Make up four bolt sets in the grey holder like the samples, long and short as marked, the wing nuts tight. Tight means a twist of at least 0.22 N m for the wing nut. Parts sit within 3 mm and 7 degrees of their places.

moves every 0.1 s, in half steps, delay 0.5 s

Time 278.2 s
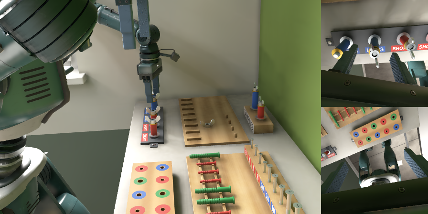C521 R488529412500600501482501402110e468509348 L487601535500600500470500405064e425522570

L500500500500388500500e502506500
L500500500500390500500
L502500500500390500500
L500500500500390500500
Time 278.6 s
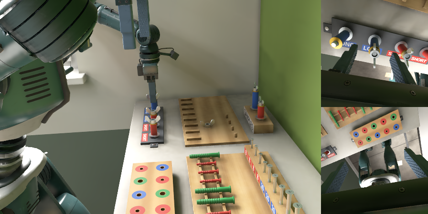C521 R488529412500600501482501402110e468508348 L487601535500600500521500402064e426521570

L500500500500390500500
L500500500500390500500
L500500500500388500500
L500500500500390500500e498504502
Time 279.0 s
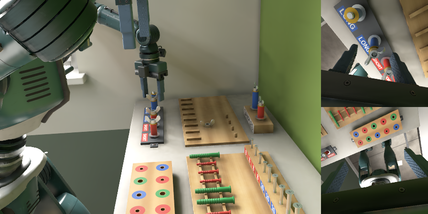C521 R488529412500600501482501402110e468508348 L487601535500600500586500448064e426522570

L500500500500390500500
L500500500500396500500
L500500500500434500500
hold
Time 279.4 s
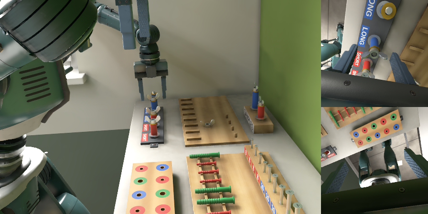C521 R488529412500600501482501402110e468508348 L487601535500600500596500526064e426521570

hold
hold
L500500500500500500460
L500500500500500500460
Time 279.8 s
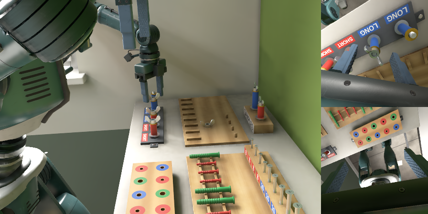C521 R488529412500600501482501402110e468508348 L487601535500600501558499581064e426521570

L500500500500500500460
L500500500500500500460
L500500500500500500460
L500500500500500500464
hold
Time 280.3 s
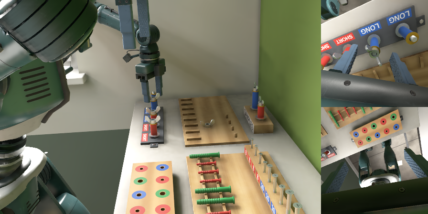C521 R488529412500600501482501402110e468508348 L487601535500600501557499582054e426521570

hold
hold
hold
L500500500500522500500
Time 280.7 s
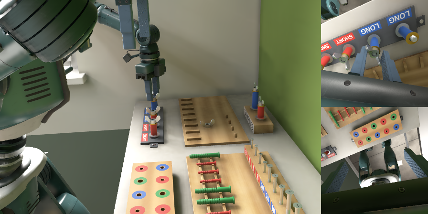C521 R488529412500600501482501402110e468508348 L487601535500600501557499582019e426521570

L500500500500562500500
L500502500500592500500
L500502500500600500500
L500502500500602500500
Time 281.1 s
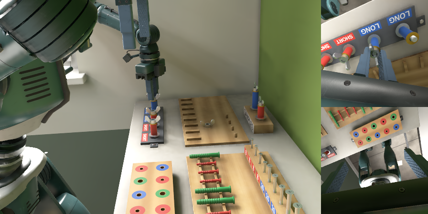C521 R488529412500600501482501402110e468508348 L487601535500600500557500582017e426521570

L500502500500602500500e500508502
L500502500500602500500
L500502500500602500500
L500502500502604500500
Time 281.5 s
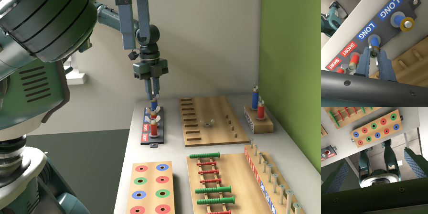C521 R488529412500600501482501402110e468508348 L487601534500600500592500538017e426521570

L500502500502602500500
L500502500500590500500
L500500500500570500500
L500500500500554500500
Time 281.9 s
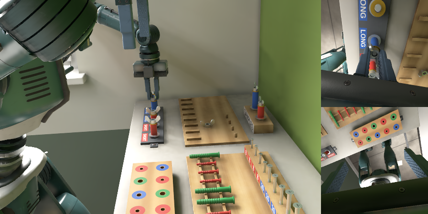C521 R488529412500600501482501402110e468508348 L487601534500600500594500465017e426522570

L500500500500548500500
L500500500500548500500
L500500500500548500500
L500500500500548500500
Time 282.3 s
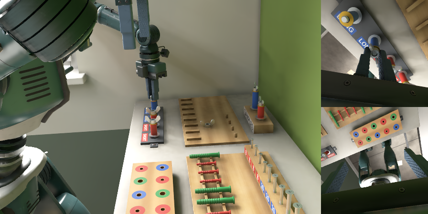C521 R488529412500600501482501402110e468508348 L487601534500600500554500416017e426522570

L500500500500546500500
L500500500500548500500e498508502
L500500500500548500500
L500500500500542500500
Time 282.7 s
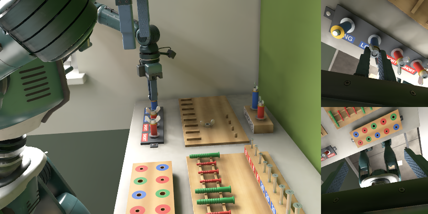C521 R488529412500600501482501402110e468508348 L487601534500600500521500402017e426521570

L500500500500530500500
L500500500500490500500
hold
hold
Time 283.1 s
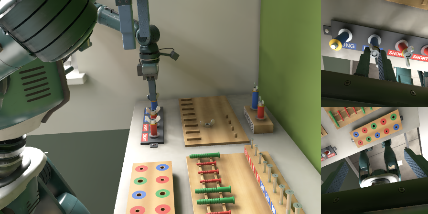C521 R488529412500600501482501402110e468508348 L487601534500600500487500401017e426522570

hold
hold
L500500500500486500500
L500500500500474500500
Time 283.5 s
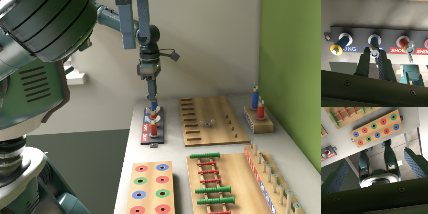C521 R488529412500600501482501402110e468508348 L487601534500600500485500401017e426522570

L500500500500478500500
hold
hold
L500500500500500500540
L500500500500500500540
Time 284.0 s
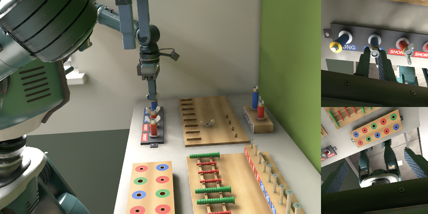C521 R488529412500600501482501402110e468508348 L487601534500600500494500400017e426522570

L500500500500500500539
hold
hold
hold
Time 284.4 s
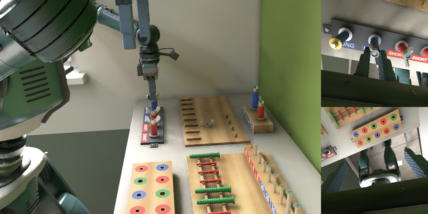C521 R488529412500600501482501402110e468508348 L487601534500600500498500400021e426522570

hold
hold
L500496500
L500482500
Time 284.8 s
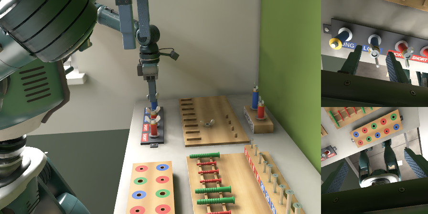C521 R488529412500600501482501402110e468508348 L487601534500600500498500400057e426522570

L500464500500496500500
L505452497500472500500
L514448493500446500500
L523460487500426500500
L531478482500414500500
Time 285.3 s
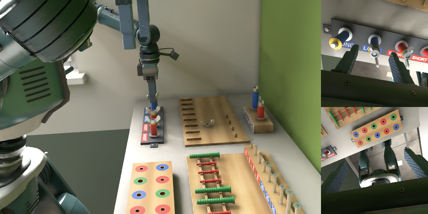C521 R488529412500600501482501402110e468508348 L487601534500600500498500400060e425522570

L533496479500408500500
L533508481500408500500
L531512482500408500500
L531514482500406500500
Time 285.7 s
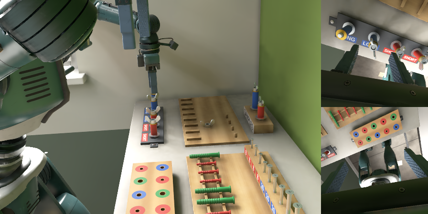C521 R488529412500600501482501402110e468508348 L489591533500600500525500403060e426522570

L529514482500408500500
L526512483500408500500
L526512485500408500500
L528512486500406500500
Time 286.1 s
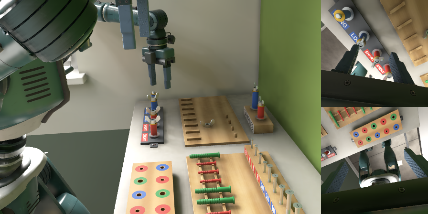C521 R488529412500600501482501402110e468508348 L496590529500600500579500439060e435529571

L526512483500408500500
L526512483500408500500
L526512485500408500500
L526512485500408500500
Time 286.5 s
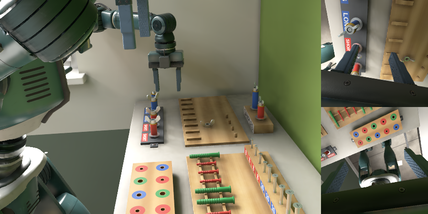C521 R488529412500600501482501402110e468508348 L502593526500600500600500503060e443537570

L524512485500408500500e527522490
L526512485500408500500
L526512485500408498500
L526514483500408500500
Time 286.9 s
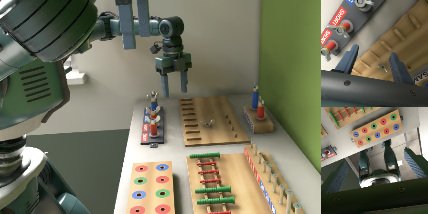C521 R488529412500600501482501402110e468508348 L508596522499600500576501565060e450544568

L526512483500406500500
L528512484500408500500
L528512484500408500500
L529514482500408500500
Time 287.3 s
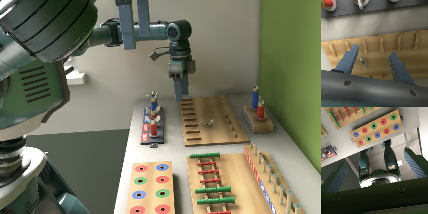C521 R488529412500600501482501402110e468508348 L513598519499600500519500598060e456550566

L531514480500408498500
L531516480500408498500
L533520481500406500500
L533524481500410500500
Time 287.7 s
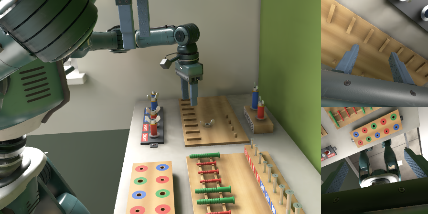C521 R488529412500600501482501402110e468508348 L519601516499600500453500588060e462556562

L526526483500426500500
L517526489500446500500
L507516495500472498500
hold
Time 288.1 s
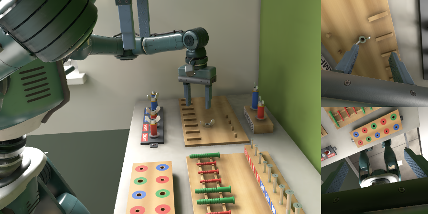C521 R488529412500600501482501402110e468508348 L525605512500600500408500539060e468562556

L500500500
L500500500500500500500
L500504500
L500516500500496500500e497498503
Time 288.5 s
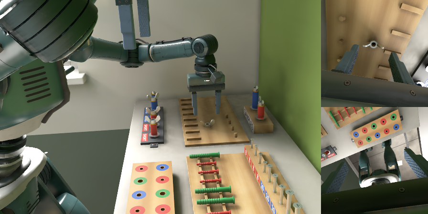C521 R488529412500600501482501402110e468508348 L530610509499600500400499491060e471566553

L500530500500494500500
L500534500
L500530500
L500518500
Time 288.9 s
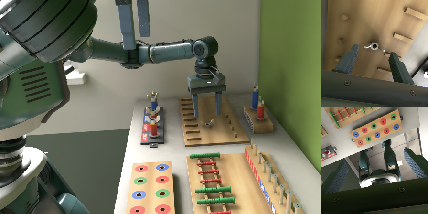C521 R488529412500600501482501402110e468508348 L530610509500600500401500490060e471566553

hold
hold
hold
L500498500500498500460
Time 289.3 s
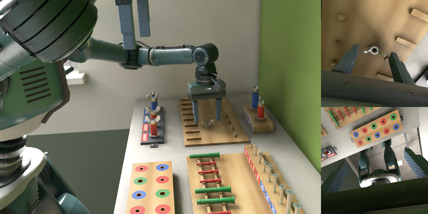C521 R488529412500600501482501402110e468509348 L530617509500600500401500487060e470567553

L500498500500498500460
L500500500498500500460
L500500500498500500460
L500500500500500500490
L502500500500500500490
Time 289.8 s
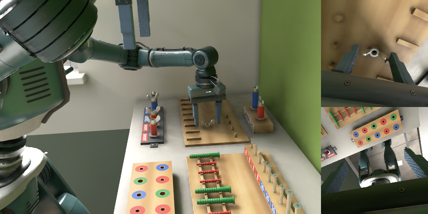C521 R488529412500600501482501402110e468508348 L530618509500600500401500487060e470567553

L502500500500500500490
L500500500
hold
hold
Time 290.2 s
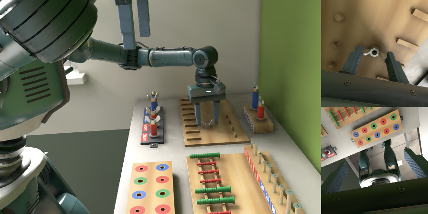C521 R488529412500600501482501402110e468508348 L530617509500600500401500486047e470567553

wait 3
L500484500
L497468503
L489450512500494500500
L476442523500486500500
L461442538500476500500
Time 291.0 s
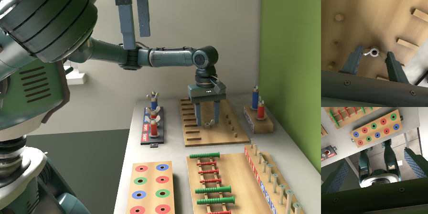C521 R488529412500600501482501402110e468508348 L530617509500600500401500486047e470567553

L447450552500470502500
L438458564500464502500
L433466569500460502500
L429472570500456502500
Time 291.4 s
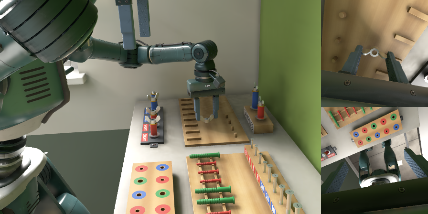C521 R488529412500600501482501402110e468508348 L529610510500600500401500483047e468563556

L429476570500454500500
L429478570500454500500
L428478572500456502500e406384499
L430478572500460502500
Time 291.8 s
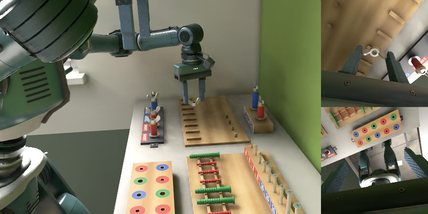C521 R488529412500600501482501402110e468509348 L517599522500600500408500460047e454550566

L430484572500462500500
L437496562502468500500
L450506550502476502500
L470518532500486502500
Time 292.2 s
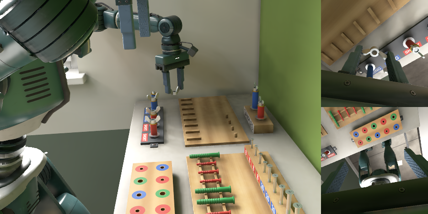C521 R488529412500600501482501402110e468508348 L502594537500600500426500432047e433524570

L486522517500492500500
L495516505
hold
L500500500
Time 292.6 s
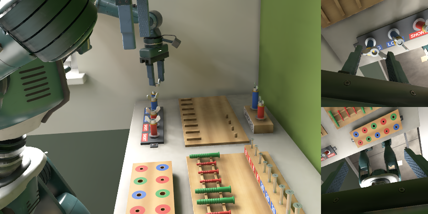C521 R488529412500600501482501402110e468508348 L488592551500600500446500416047e418511566

hold
hold
L504500499
L509502496
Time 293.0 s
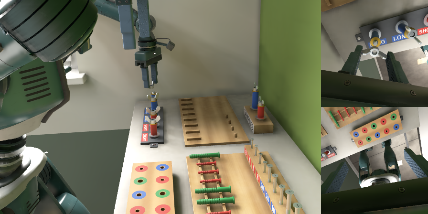C521 R488529412500600501482501402110e468508348 L485595554500600500451500413047e417510566

L509506496
L507508495
L505508497
L504508499
L502510498
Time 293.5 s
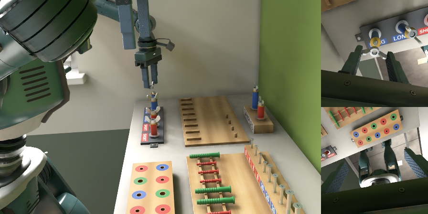C521 R488529412500600501482501402110e468508348 L486595554500600500451500413047e418510566

L502510500
L500510500
L500510500
L500500500
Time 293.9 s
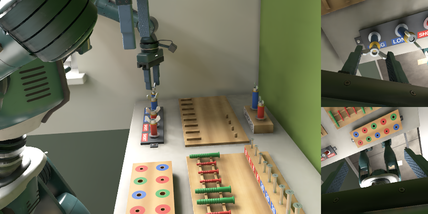C521 R488529412500600501482501402110e468508348 L487597553500600500451500413047e420512567

hold
hold
hold
hold
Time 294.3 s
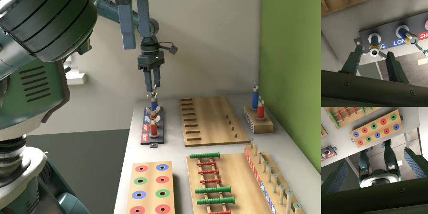C521 R488529412500600501482501402110e468508348 L487598553500600500451500413047e420512567

hold
L500500500500546500500
L500500500500594500500
L500500500498612500500
L500500500498614500500
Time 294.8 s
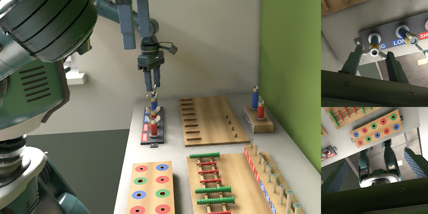C521 R488529412500600501482501402110e468508348 L487598553500600500451500413047e420512567

L500500500500614500500
L500500500500614500500
L500500500500614500500
L502500500500614500500e495514505
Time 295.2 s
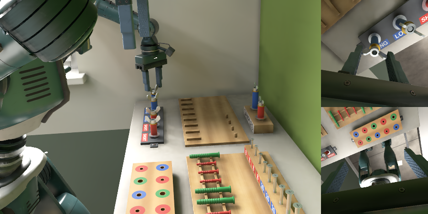C521 R488529412500600501482501402110e468508348 L487598553500600500413500451047e420513567

L502500500500614500500
L502500500500616500500
L500500500498616498500
L500500500498614498500
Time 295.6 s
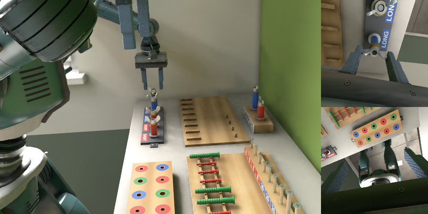C521 R488529412500600501482501402110e468508348 L487598553500600500405500531047e419514568

L502500500500614498500
L502500500500616500500
L502500500500614500500
L500500500500614498500
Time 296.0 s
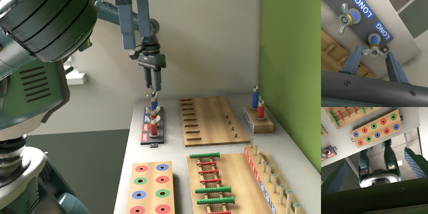C521 R488529412500600501482501402110e468508348 L487598553499600500460500592047e419517568

L500500500500614498500e495512503
L500500500500614498500
L502500500500616498500
L502500500500616498500
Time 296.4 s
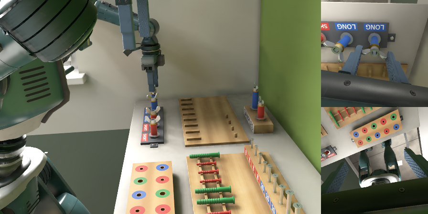C521 R488529412500600501482501402110e468508348 L487598553499600500541501591047e419518568

L502500500500614498500
L502500500500614498500
L502500500500616498500
L500500500500616498500
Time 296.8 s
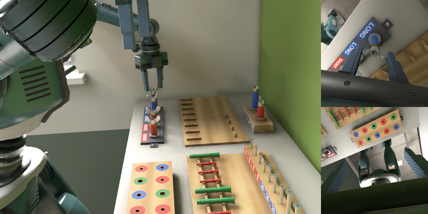C521 R488529412500600501482501402110e468508348 L487599553499600499595501530047e418519569

L500500498500614498500e496510501
L500500498498614498500
L500500500498614500500
L500500500498606500500
